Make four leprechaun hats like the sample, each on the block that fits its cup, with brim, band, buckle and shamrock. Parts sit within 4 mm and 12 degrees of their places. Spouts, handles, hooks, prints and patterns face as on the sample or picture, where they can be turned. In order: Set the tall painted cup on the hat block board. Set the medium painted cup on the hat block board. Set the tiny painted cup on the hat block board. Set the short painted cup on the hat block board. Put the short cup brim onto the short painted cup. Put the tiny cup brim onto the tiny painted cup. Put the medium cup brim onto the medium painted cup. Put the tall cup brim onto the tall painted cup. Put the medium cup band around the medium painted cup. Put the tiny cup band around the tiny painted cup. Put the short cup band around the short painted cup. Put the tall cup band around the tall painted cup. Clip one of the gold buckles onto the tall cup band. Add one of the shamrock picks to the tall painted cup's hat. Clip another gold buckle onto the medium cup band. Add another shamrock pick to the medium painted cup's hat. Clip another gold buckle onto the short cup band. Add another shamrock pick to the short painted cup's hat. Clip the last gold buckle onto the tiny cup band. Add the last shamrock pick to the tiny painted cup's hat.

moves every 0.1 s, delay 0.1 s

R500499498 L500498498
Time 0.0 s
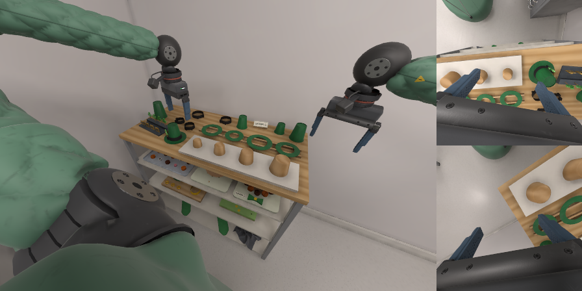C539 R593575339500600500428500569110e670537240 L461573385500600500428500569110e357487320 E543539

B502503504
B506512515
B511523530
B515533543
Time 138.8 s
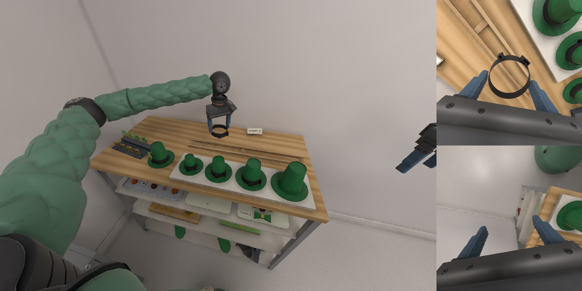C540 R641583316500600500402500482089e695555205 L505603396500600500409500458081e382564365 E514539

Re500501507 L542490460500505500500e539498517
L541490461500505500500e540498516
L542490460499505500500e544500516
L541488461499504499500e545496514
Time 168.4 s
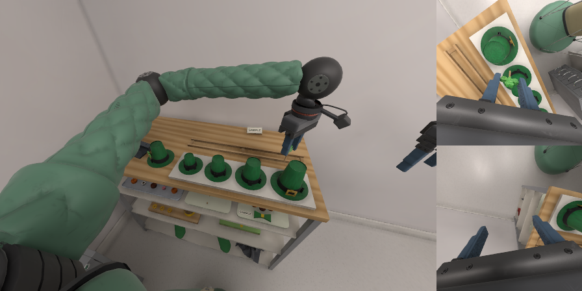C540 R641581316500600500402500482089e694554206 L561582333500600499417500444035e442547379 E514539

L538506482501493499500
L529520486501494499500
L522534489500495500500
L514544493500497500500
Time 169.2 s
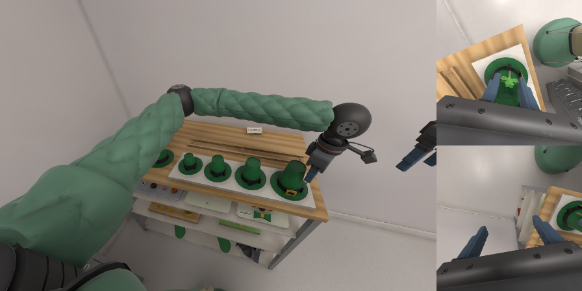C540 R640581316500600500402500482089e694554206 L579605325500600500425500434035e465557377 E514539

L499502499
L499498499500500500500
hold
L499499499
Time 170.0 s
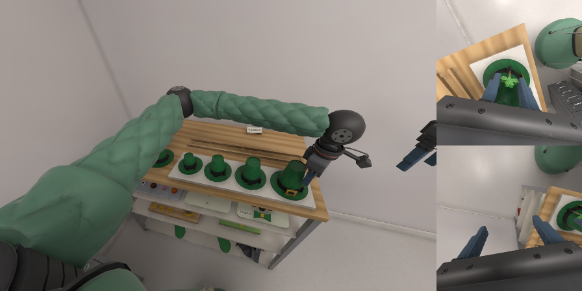C540 R640581316500600500402500482089e694553206 L579609325502600502425502434035e464558378 E514539

L499510500
L499510499
L499506499501500500500
L499504499
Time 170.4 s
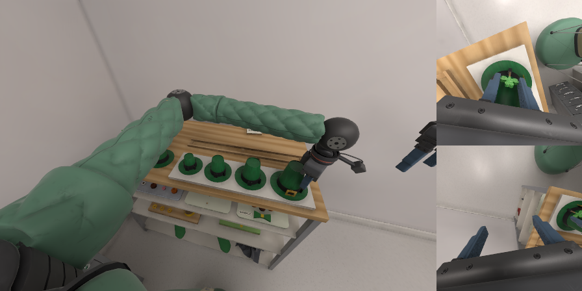C540 R640582316500600500402500482089e694555207 L579614326502600502425503434035e464562378 E514539

hold
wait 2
L498499499500500500510
L498499499500500500508
hold
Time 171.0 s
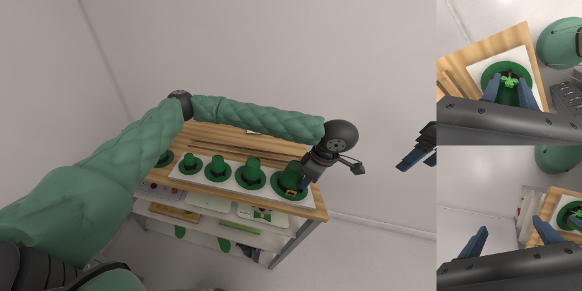C540 R640582316500600500402500482089e694555207 L579615326502600502425503434035e464562378 E514539

hold
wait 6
L498499500
hold
hold
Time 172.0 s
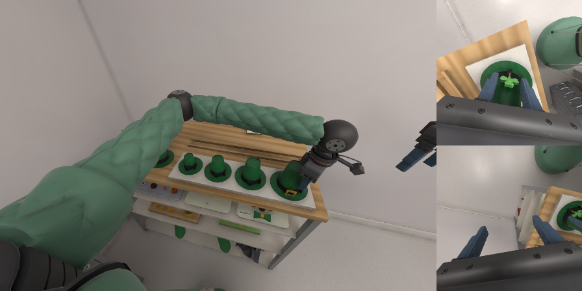C540 R640582316500600500402500482089e694555207 L579615326502600502425503434043e464562378 E514539

hold
L499492499
L499484499
L497473500
L494464501
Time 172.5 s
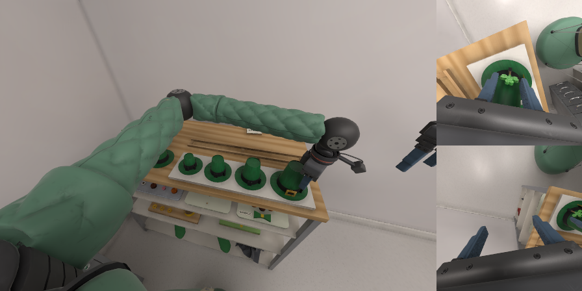C540 R640582316500600500402500482089e694555206 L579612326502600502425503434043e464561378 E514539

L486455503500502500500
L478454506500504500500
L466461510500506500500
L456472513500507500500e457488503
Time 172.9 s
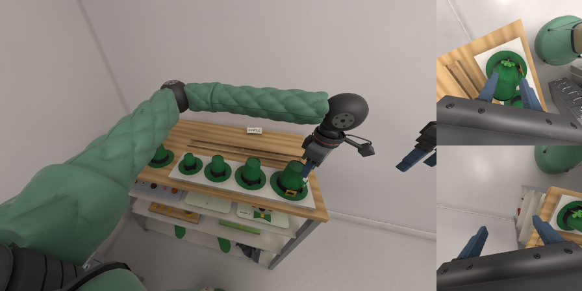C540 R640582316500600500402500482089e694555207 L575599327502600502424503435043e459552378 E514539

L450487515499508500500
L447495517500509500500
L446502517500509501500
L445503517500509501500
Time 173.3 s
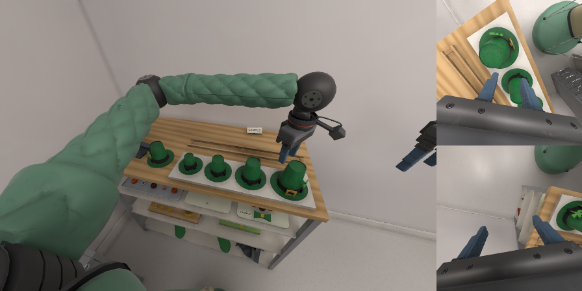C540 R640581316500600500402500482089e694555207 L555589334503600502416503445043e438550379 E514539

L445503516500509501500
L443503517500510501500
L444503517500510501500
L445503517500509501500
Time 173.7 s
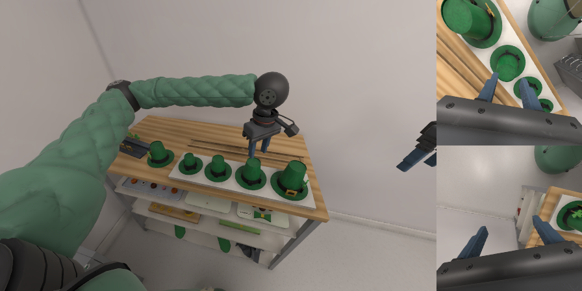C540 R641581316500600500402500482089e694555206 L535591340502600502410503456043e412554376 E514539

L445503517500509501500e440508480
L445503517499509500500e441507476
L444503518500509500500e440506472
L443504518500510501500e443506470
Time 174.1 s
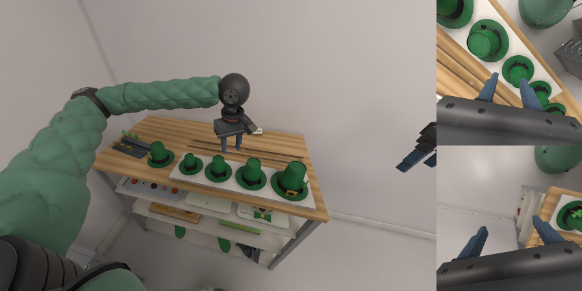C540 R641582316500600500402500482089e695555206 L510593349502600501405502470043e386557367 E514539

L445503517500510501500
L445503518500509501500
L444503518500509500500
L444503517500509500500
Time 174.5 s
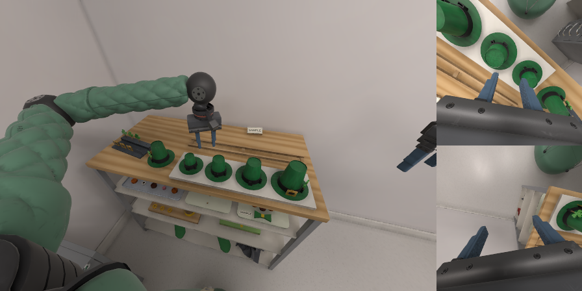C540 R641581316500600500402500482089e695555206 L490594356502600500402502482043e362558353 E514539

L443503517500510501500
L444503517500510501500e461499460
L445503518500509501500
L445503518501509500500
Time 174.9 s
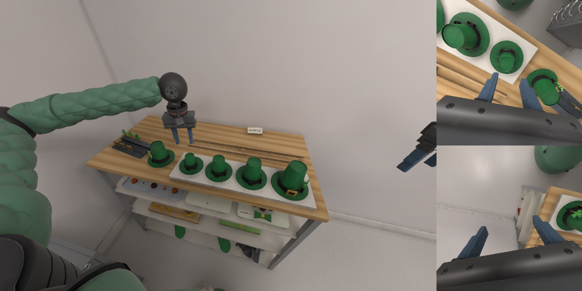C540 R642581317500600500402500482089e695555206 L465596364501600500400501498043e343560335 E514539

L444504518501509500500
L443504517500509501500
L443504518500510501500
L445504518500510501500
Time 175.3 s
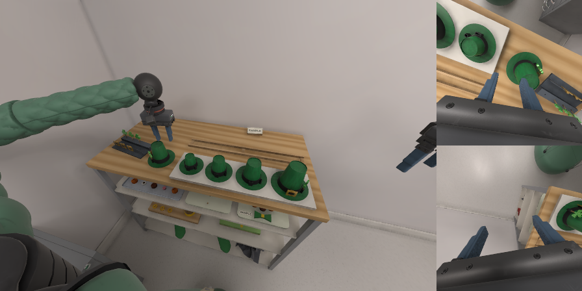C540 R642582317500600500402500482089e696555206 L442598372501600500401501511043e329560317 E514539

L445506517501509501500
L447508516501509501500
L446509517500509500500
L447511517500509500500
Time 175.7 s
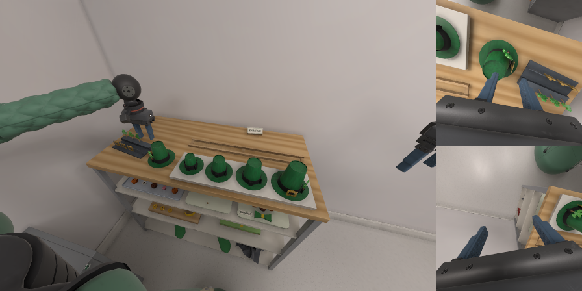C540 R642582317500600500402500482089e696555206 L419601380501600500403501524043e320559302 E514539

L446515517501509501500
L451519515501509501500
L458524513500507501500
L469526510500506501500
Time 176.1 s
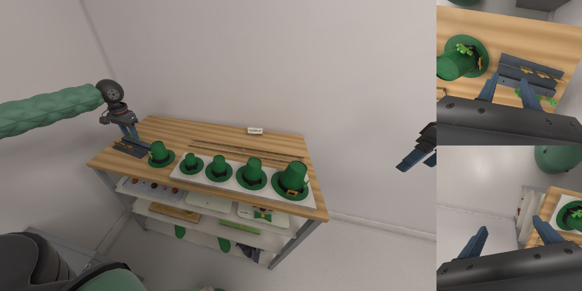C540 R642582317500600500402500482089e696555207 L400607387501600500406500535043e316558291 E514539

L481523506
L491518502
L498510500501500500500
L500502499
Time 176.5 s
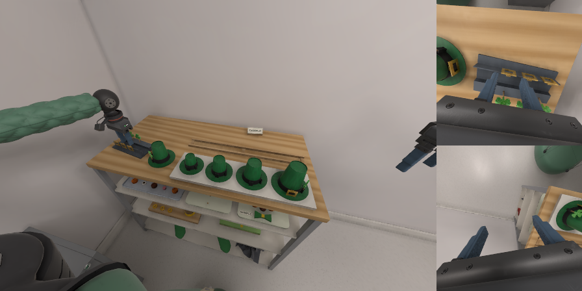C540 R642582317500600500402500482089e696555206 L388618391500600500409500542043e315558288 E514539

hold
hold
L501498499
hold
L502498499
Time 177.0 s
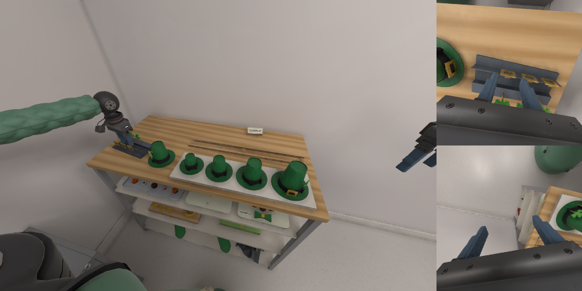C540 R642582317500600500402500482089e696555207 L388619391500600500409500542043e315558287 E514539

L502498499
L502498499
hold
hold
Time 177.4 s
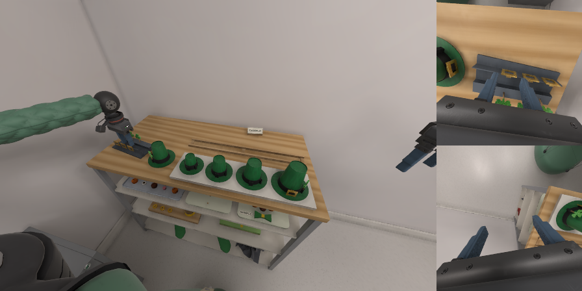C540 R642582317500600500402500482089e696555207 L389619391500600500409500542043e315558288 E514539

hold
L500505498
L500510497
L500511497
L500508499500500500500
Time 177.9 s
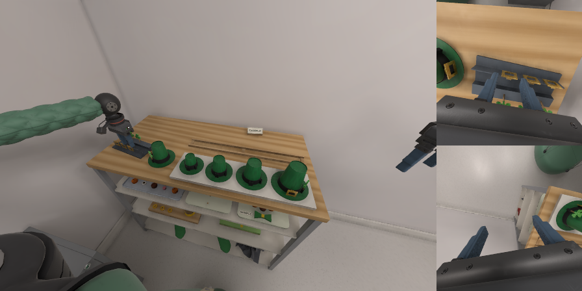C540 R642582317500600500402500482089e696555207 L389621391500600500409500542043e315558288 E514539

L500504499
hold
hold
L500498499500500500496
hold
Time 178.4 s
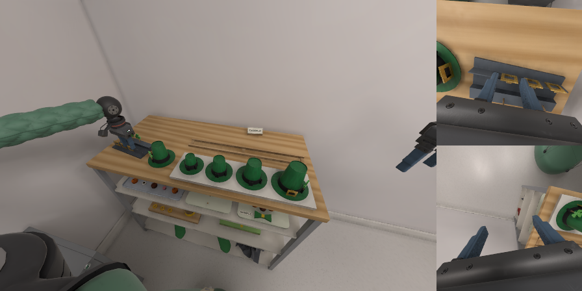C540 R642582317500600500402500482089e696555207 L389624390500600500409500542043e315559288 E514539

hold
L500499499500500500496
hold
L501498499500500500496
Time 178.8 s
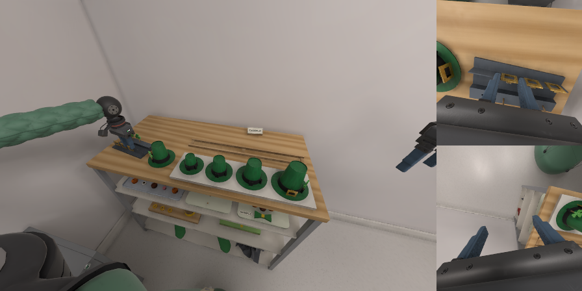C540 R642582317500600500402500482089e696555207 L389624390500600500409500542035e315559288 E514539

L501498499
hold
hold
L500499499500500500496
hold
hold
L500498499
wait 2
L499498499
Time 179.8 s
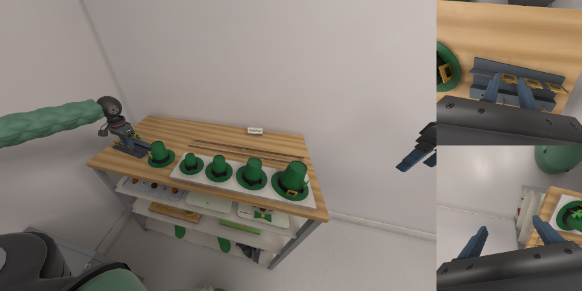C540 R642582317500600500402500482089e696555207 L389624390500600500409500542033e315559288 E514539

hold
hold
hold
L500492499
L501484499
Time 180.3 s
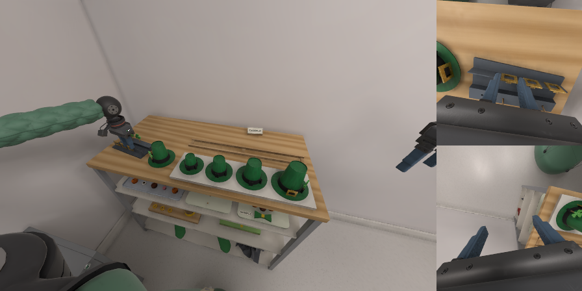C540 R642582317500600500402500482089e696555207 L388624390500600500409500542033e315559288 E514539

L502472498
L504462497
L511454494
L521453491500499500500
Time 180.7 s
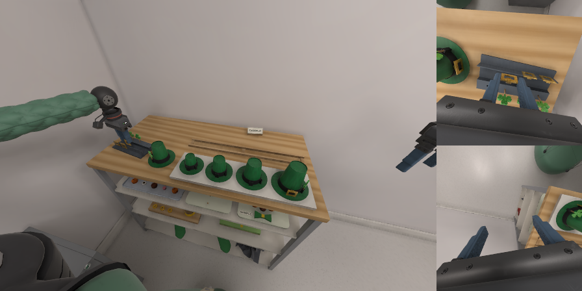C540 R642582317500600500402500482089e696555206 L389612390500600500409500542033e315558287 E514539

L534461486
L543472482499498500500
Re499500504 L551484479e511501528
Re499500504 L554492478500498500500e512500530
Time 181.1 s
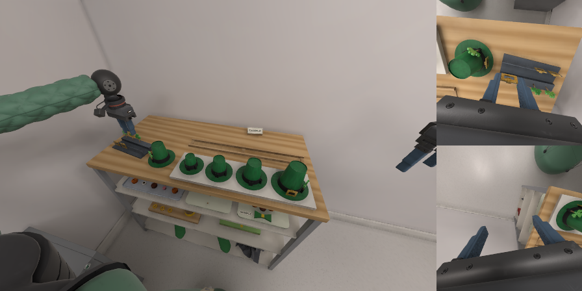C540 R642582317500600500402500482089e696555207 L404598384500600500408500540033e317558293 E514539

Re499500504 L555497478500498500500e514501532
L555499477
L554498477499499500500
L554498477499498499500
